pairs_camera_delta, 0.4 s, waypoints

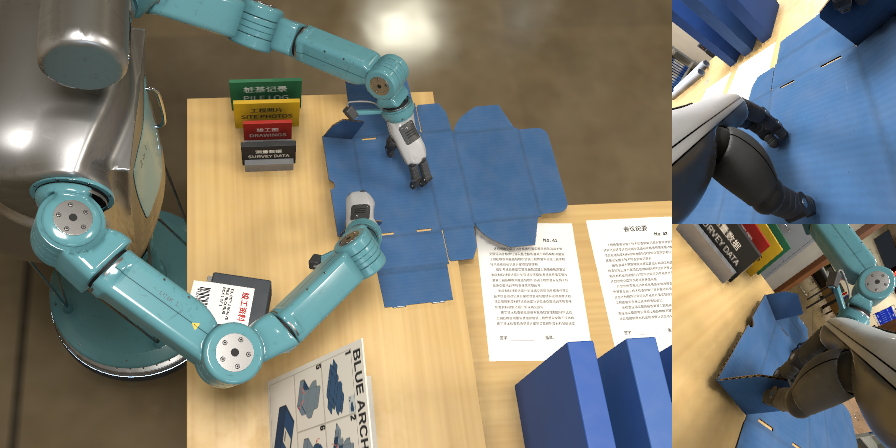R 52 -4 1527, 14 24 96, -1 -97 24, 0, tips 17 35 125, 21 48 125, 5 51 125. L 139 -116 1640, -5 40 91, -61 -74 29, 69, tips 12 -5 124, 21 -89 125, 4 -89 125. Base. Camera 1453, 6 -41 -91

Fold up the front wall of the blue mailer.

R: position x=+39 y=+5 z=+11 rotation rx=-0.1 ry=-5.6 rz=+2.9 thumb thumb_x=+0 thumb_y=+17 thumb_z=-6 index index_x=-1 index_y=-4 index_z=-2 middle middle_x=+0 middle_y=-4 middle_z=-2 | L: position x=-5 y=+3 z=+14 rotation rx=-0.5 ry=+0.0 rz=+0.6 grip=-1 thumb thumb_x=+3 thumb_y=+0 thumb_z=+0 index index_x=+0 index_y=+1 index_z=+0 middle middle_x=+0 middle_y=+0 middle_z=+0 | base forward=-1 left=+0 turn_left=+0.0
